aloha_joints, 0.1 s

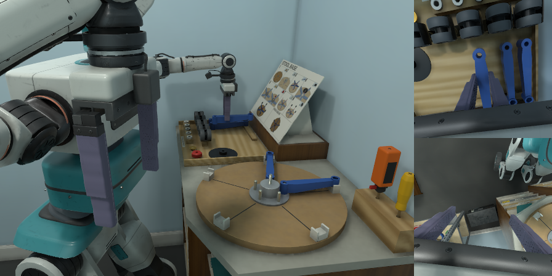R joints 147 71 -106 116 -55 115 -129, 300 -330 1123, 0 0 -100, 0 100 0, 128. L joints 112 103 -107 78 84 -93 -6, 274 692 878, 1 1 -100, -32 95 1, 25. Torso joints 320. Base. Camera 481 -667 1350, -20 90 -39, 98 22 0
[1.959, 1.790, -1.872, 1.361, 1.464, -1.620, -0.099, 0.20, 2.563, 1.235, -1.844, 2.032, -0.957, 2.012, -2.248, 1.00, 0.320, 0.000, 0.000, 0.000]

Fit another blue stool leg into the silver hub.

[1.972, 1.800, -1.826, 1.564, 1.472, -1.702, 0.010, 0.00, 2.562, 1.236, -1.844, 2.033, -0.958, 2.011, -2.248, 1.00, 0.321, 0.000, 0.000, 0.000]
